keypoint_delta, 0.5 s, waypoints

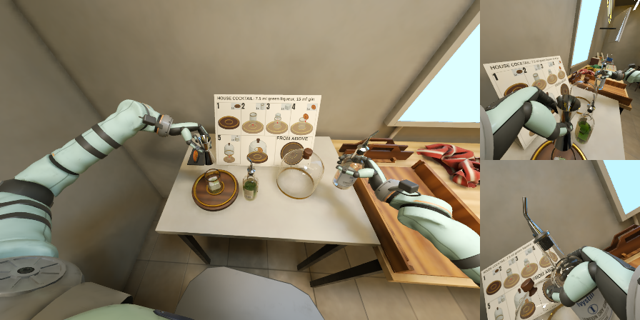R 302 377 321, -84 20 50, 51 -2 86, 20, tips 12 20 102, 17 55 102, 2 50 103. L -114 342 360, 58 63 -51, -66 1 -75, 7, tips 13 -26 104, 13 -52 105, 6 -38 53. Base. Head 13 43. Camera 565, -1 74 67, 100 2 0

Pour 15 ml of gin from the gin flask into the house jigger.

R419426479506553440474551418t504533487i500483495m502488495 L505495516507500509498500500t501487496i502513496m500501501 B500500500 E500500
